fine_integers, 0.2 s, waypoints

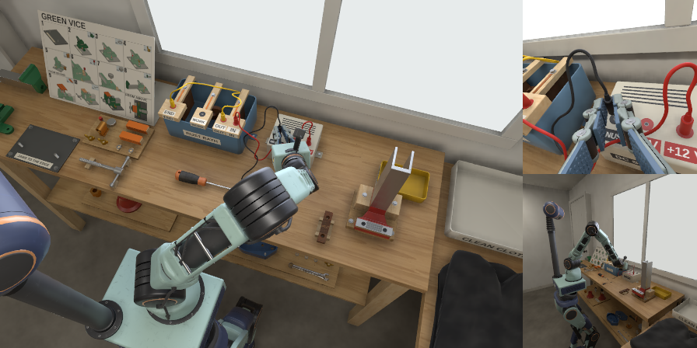R 565 -112 128, 79 41 -45, 46 -89 -2, 11. Base. Camera -104 -283 1091, 46 16 -87, 31 -95 -1
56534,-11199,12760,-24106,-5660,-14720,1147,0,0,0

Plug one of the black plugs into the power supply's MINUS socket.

56717,-11080,11732,-24105,-5735,-14730,0,-80,-32,9
